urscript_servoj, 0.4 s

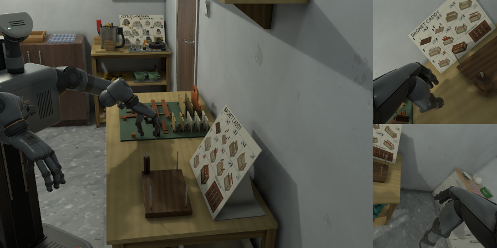R joints 25 65 5 124 62 -98 35, 535 -336 273, 0 0 -100, 100 0 0, 96, tips 17 -13 122, 29 106 123, 6 107 125, -18 107 121. L joints 14 64 -20 144 29 -108 86, 465 279 148, 4 1 -100, -80 -59 -4, 35, tips 17 -21 124, 26 -72 124, 6 -72 124, -13 -40 66. Torso joints 540. Base. Camera 1363 -1011 879, -45 80 -40, 87 49 2
servoj([0.4396, 1.1366, 0.0822, 2.1658, 1.0852, -1.7056, 0.6152]) # right
rq_move(0) # right
set_thumb([0.017, -0.013, 0.122]) # right
set_index([0.029, 0.106, 0.123]) # right
set_middle([0.006, 0.107, 0.125]) # right
set_ring([-0.018, 0.107, 0.121]) # right
servoj([0.2393, 1.1169, -0.3465, 2.5113, 0.5124, -1.8842, 1.5082]) # left
rq_move(163) # left
set_thumb([0.017, -0.021, 0.124]) # left
set_index([0.026, -0.072, 0.124]) # left
set_middle([0.006, -0.072, 0.124]) # left
set_ring([-0.013, -0.040, 0.066]) # left
set_torso([0.540])
set_base([0.000, 0.000, 0.0000])

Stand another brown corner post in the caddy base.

servoj([0.4386, 1.1364, 0.0820, 2.1648, 1.0844, -1.7045, 0.6142]) # right
servoj([0.0158, 0.5034, 0.0002, 2.5126, 0.0533, -1.9982, 0.8277]) # left
set_index([0.025, -0.072, 0.124]) # left
set_base([0.000, 0.000, -0.0003])
